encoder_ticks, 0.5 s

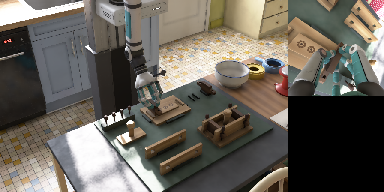R joints 24 55 130 -21 -43 105, 508 -135 90, 63 -2 -78, -26 -95 -19, 22, tips 0 -14 147, 24 -7 146, 10 15 147, -14 22 147, -23 -8 146. Torso joints 854. Base. Camera 1451 -829 956, -68 46 -57, 57 82 -2
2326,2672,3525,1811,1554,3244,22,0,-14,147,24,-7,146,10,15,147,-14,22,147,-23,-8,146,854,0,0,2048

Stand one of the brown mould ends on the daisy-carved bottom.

2326,2687,3517,1799,1552,3230,7,0,-10,145,21,-7,145,9,9,144,-14,17,145,-22,-5,145,854,0,0,2048
